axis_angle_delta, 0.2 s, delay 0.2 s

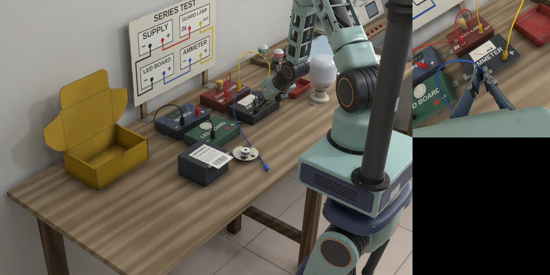R 525 -269 73, 61 -21 -76, -34 -94 -1, 11. Base. Camera -503 1221 1090, 55 -64 -54, -76 -65 0

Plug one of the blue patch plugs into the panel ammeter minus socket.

position: 0.0 0.0 -1.7; rotation: 0.24 0.97 0.01 0.8; gripper: 0.0
base: 0.0 0.0 0.0
